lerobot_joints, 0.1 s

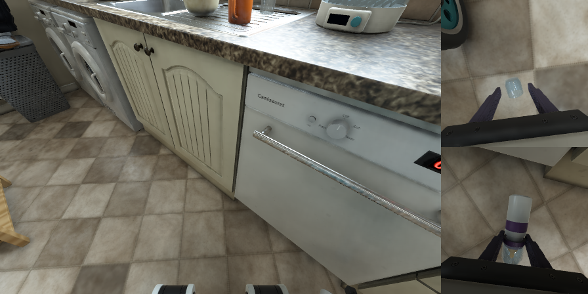R joints -8 49 -63 77 -155 31 -93, 124 -362 108, 0 0 -100, -60 -80 0, 56. L joints -14 41 -51 71 -161 30 -131, 133 346 85, 6 1 -100, -7 100 1, 75. Torso joints 23. Base. Head 0 46. Camera 151 0 993, 70 0 -72, 0 -100 0
{"right_j1.pos": -8.3, "right_j2.pos": 49.4, "right_j3.pos": -62.6, "right_j4.pos": 77.4, "right_j5.pos": -154.9, "right_j6.pos": 30.8, "right_j7.pos": -93.0, "right_grip.pos": 44, "left_j1.pos": -13.9, "left_j2.pos": 40.9, "left_j3.pos": -50.9, "left_j4.pos": 71.4, "left_j5.pos": -161.4, "left_j6.pos": 30.3, "left_j7.pos": -131.2, "left_grip.pos": 59, "t1.pos": 22.9, "forward.pos": 0.0, "left.pos": 0.0, "turn_left.pos": 0.0, "pan.pos": 0.0, "tilt.pos": 45.9}

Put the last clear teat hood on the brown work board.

{"right_j1.pos": -8.3, "right_j2.pos": 49.4, "right_j3.pos": -62.7, "right_j4.pos": 77.3, "right_j5.pos": -154.9, "right_j6.pos": 30.8, "right_j7.pos": -93.0, "right_grip.pos": 31, "left_j1.pos": -17.3, "left_j2.pos": 35.8, "left_j3.pos": -42.5, "left_j4.pos": 68.8, "left_j5.pos": -163.8, "left_j6.pos": 29.9, "left_j7.pos": -133.2, "left_grip.pos": 59, "t1.pos": 23.6, "forward.pos": 0.0, "left.pos": 0.0, "turn_left.pos": 0.0, "pan.pos": 0.0, "tilt.pos": 45.9}
